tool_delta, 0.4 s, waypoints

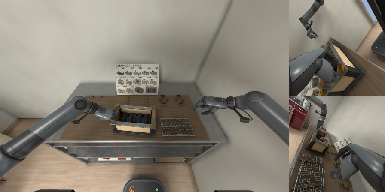R 327 466 341, -26 95 15, -82 -30 49, 21, tips 17 21 124, 26 72 125, 6 44 74, -13 40 66. L -205 543 326, 12 96 27, -98 7 20, 7, tips 15 -31 122, 25 -64 124, 6 -45 64, -14 -43 56. Base. Head 0 45. Camera 694, 0 71 70, 100 0 0

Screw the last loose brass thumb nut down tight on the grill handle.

R501500499500500500499t500500500i500500500m500500500r500500500 L501500500501501504493t507470487i497532483m500500500r500500500 B500500500 E500501
